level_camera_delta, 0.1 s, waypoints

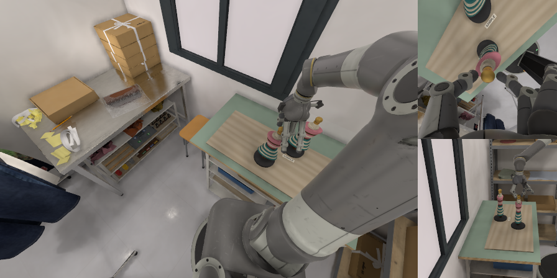R 331 569 441, 0 100 0, 3 0 -100, 39, tips 0 -32 176, 30 120 161, 0 30 178, -30 118 163. Base. Camera 868, 0 83 56, 100 0 0

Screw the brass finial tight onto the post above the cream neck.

R500499500500474500501t500499500i500504496m500500500r500507494 B500500500
